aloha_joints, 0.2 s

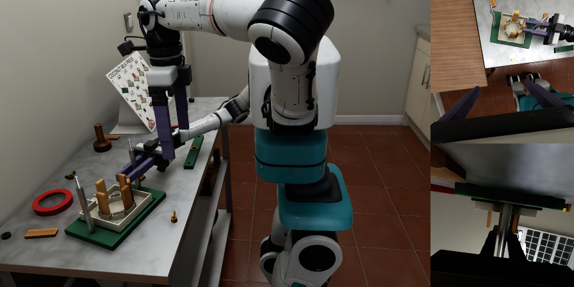R joints 35 22 -57 86 131 -24 90, 512 119 98, 30 95 0, -95 30 0, 25. L joints 0 132 31 123 140 -87 44, 295 265 304, 0 0 -100, 0 -100 0, 128. Torso joints 384. Base. Camera 91 927 641, 16 -87 -46, -99 -14 -7
[-0.008, 2.312, 0.532, 2.147, 2.447, -1.511, 0.764, 1.00, 0.610, 0.391, -0.995, 1.504, 2.279, -0.423, 1.571, 0.19, 0.384, 0.000, 0.000, 0.000]

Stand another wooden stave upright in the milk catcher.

[-0.008, 2.312, 0.532, 2.147, 2.447, -1.511, 0.764, 1.00, 0.598, 0.383, -0.986, 1.491, 2.280, -0.434, 1.554, 0.11, 0.384, 0.000, 0.000, 0.000]
